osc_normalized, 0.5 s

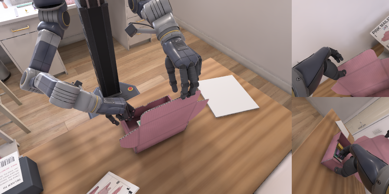R 590 -113 80, 26 17 -95, 3 98 18, 34, tips 15 22 125, 24 71 125, 6 71 125, -10 40 66, -21 39 60. L 704 30 292, 44 -7 -89, -90 0 -44, 34, tips 15 -23 125, 24 -71 126, 6 -71 125, -10 -40 66, -22 -39 60. Base. Camera 930 -203 639, -55 31 -77, 46 89 2

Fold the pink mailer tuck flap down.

[0.001, -0.002, -0.109, 0.000, 0.000, 0.000, 0.28, 0.000, 0.000, 0.000, 0.000, 0.000, 0.000, 0.000, 0.000, 0.000, 0.000, 0.000, 0.000, 0.000, 0.000, 0.000, 0.002, 0.002, -0.123, 0.000, 0.000, 0.014, 0.30, 0.000, 0.000, 0.000, 0.000, 0.000, 0.000, 0.000, 0.000, 0.000, 0.000, 0.000, 0.000, 0.000, 0.000, 0.000, 0.000, 0.000, 0.000]
